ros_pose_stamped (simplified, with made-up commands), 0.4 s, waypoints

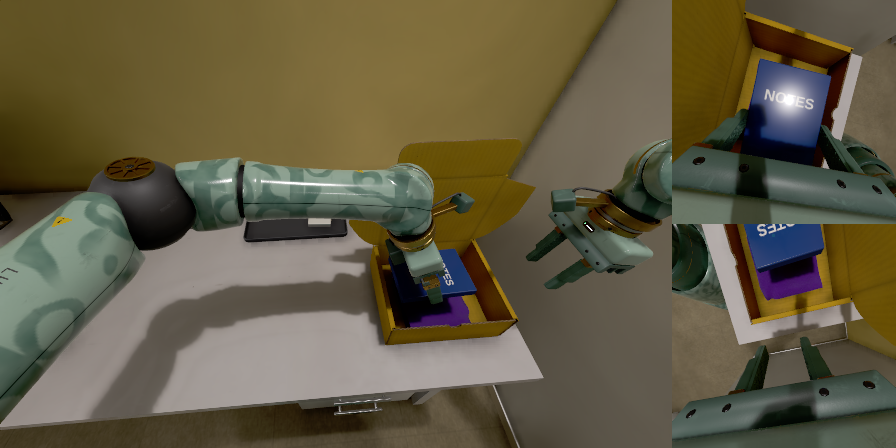R 395 -388 153, 0 21 -98, 100 -1 0, 45. L 426 -195 121, 0 -38 -92, -100 -3 2, 95. Base. Head -5 48. Camera 176 -8 547, 67 -6 -74, -9 -100 0
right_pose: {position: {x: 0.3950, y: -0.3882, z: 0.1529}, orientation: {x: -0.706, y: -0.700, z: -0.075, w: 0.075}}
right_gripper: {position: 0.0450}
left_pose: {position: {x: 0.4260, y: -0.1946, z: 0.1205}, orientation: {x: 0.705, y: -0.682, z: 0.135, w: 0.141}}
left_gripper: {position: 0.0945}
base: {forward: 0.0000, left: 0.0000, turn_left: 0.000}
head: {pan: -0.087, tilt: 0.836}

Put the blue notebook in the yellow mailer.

right_pose: {position: {x: 0.3950, y: -0.3879, z: 0.1530}, orientation: {x: -0.706, y: -0.700, z: -0.075, w: 0.076}}
left_pose: {position: {x: 0.4299, y: -0.2192, z: 0.0543}, orientation: {x: 0.690, y: -0.695, z: 0.136, w: 0.146}}
left_gripper: {position: 0.0866}
base: {forward: -0.0001, left: -0.0001, turn_left: 0.000}
